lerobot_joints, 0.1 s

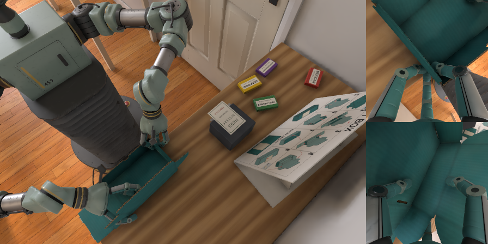R joints 77 36 -74 93 -117 53 -156, 650 -50 42, 50 63 -59, 75 4 67, 80, tips 0 -42 145, 44 25 146, -44 26 146. L joints 105 39 -103 104 -107 74 -51, 544 124 30, 23 -27 -93, -12 -96 24, 6, tips 0 19 146, 5 -5 144, -6 -3 145. Torso joints 204. Base. Camera 854 57 804, -37 23 -90, 65 76 -7
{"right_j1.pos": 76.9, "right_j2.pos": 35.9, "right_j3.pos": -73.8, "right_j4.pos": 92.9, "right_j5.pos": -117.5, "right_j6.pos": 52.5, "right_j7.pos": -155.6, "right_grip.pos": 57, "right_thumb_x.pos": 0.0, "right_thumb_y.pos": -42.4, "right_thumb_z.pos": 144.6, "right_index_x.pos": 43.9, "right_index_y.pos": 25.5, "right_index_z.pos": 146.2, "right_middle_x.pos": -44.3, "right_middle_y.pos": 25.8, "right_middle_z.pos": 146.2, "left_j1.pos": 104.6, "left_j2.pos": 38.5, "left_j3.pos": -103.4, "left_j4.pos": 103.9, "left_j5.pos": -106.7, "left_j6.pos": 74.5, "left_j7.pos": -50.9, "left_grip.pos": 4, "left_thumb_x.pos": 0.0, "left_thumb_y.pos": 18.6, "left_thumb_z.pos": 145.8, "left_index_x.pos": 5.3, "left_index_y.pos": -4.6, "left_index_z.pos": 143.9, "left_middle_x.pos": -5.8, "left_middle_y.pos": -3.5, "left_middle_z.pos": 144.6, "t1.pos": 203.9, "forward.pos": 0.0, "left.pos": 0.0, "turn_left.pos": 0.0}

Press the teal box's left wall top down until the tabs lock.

{"right_j1.pos": 75.2, "right_j2.pos": 37.5, "right_j3.pos": -74.3, "right_j4.pos": 97.4, "right_j5.pos": -125.3, "right_j6.pos": 52.4, "right_j7.pos": -147.4, "right_grip.pos": 50, "right_thumb_x.pos": 0.0, "right_thumb_y.pos": -41.4, "right_thumb_z.pos": 146.6, "right_index_x.pos": 36.0, "right_index_y.pos": 20.5, "right_index_z.pos": 146.2, "right_middle_x.pos": -36.3, "right_middle_y.pos": 20.9, "right_middle_z.pos": 146.2, "left_j1.pos": 104.6, "left_j2.pos": 38.5, "left_j3.pos": -103.3, "left_j4.pos": 103.9, "left_j5.pos": -106.6, "left_j6.pos": 74.4, "left_j7.pos": -51.0, "left_grip.pos": 0, "left_thumb_x.pos": 0.0, "left_thumb_y.pos": 9.6, "left_thumb_z.pos": 141.5, "left_index_x.pos": -2.8, "left_index_y.pos": 1.5, "left_index_z.pos": 138.5, "left_middle_x.pos": 3.6, "left_middle_y.pos": 2.5, "left_middle_z.pos": 138.6, "t1.pos": 203.7, "forward.pos": 0.0, "left.pos": 0.0, "turn_left.pos": 0.0}
